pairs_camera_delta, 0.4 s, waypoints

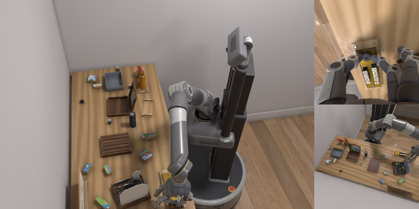R 89 449 1507, -1 71 70, -100 -5 4, 20, tips 0 -23 176, 30 95 176, 0 20 179, -30 95 176. Base. Camera 1433, 1 -71 -71

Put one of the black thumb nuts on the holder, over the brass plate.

position x=+0 y=+0 z=+0 grip=+8 thumb thumb_x=+0 thumb_y=-4 thumb_z=+0 index index_x=+0 index_y=+1 index_z=+0 middle middle_x=+0 middle_y=+3 middle_z=-1 ring ring_x=+0 ring_y=+0 ring_z=+0 | base forward=+0 left=+0 turn_left=+0.0
